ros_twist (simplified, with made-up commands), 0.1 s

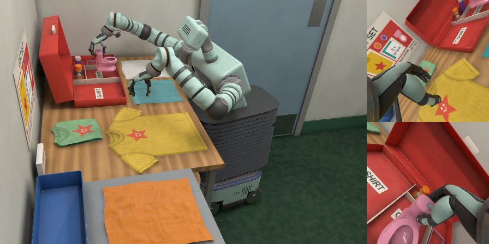R 679 -317 923, -1 0 -100, 100 -8 -1, 30, tips 12 16 105, 17 58 105, 3 59 105. L 622 200 951, -1 0 -100, -90 43 1, 45, tips 13 -11 105, 18 -68 105, 4 -69 105. Base. Camera 1052 1439 1671, -39 -74 -55, -91 42 7

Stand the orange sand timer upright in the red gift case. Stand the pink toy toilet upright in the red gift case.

right_twist: {linear: {x: -0.018, y: 0.019, z: 0.020}, angular: {x: -0.03, y: -0.03, z: 0.00}}
right_gripper: {position: 0.015}
right_thumb: {thumb_x: 0.000, thumb_y: 0.000, thumb_z: 0.000}
right_index: {index_x: 0.000, index_y: 0.000, index_z: 0.000}
right_middle: {middle_x: 0.000, middle_y: 0.000, middle_z: 0.000}
left_twist: {linear: {x: -0.018, y: 0.020, z: 0.008}, angular: {x: -0.03, y: -0.03, z: 0.00}}
left_gripper: {position: 0.045}
left_thumb: {thumb_x: 0.000, thumb_y: 0.000, thumb_z: 0.000}
left_index: {index_x: 0.000, index_y: 0.000, index_z: 0.000}
left_middle: {middle_x: 0.000, middle_y: 0.000, middle_z: 0.000}
cmd_vel: {linear: {x: -0.095, y: 0.124}, angular: {z: -0.23}}
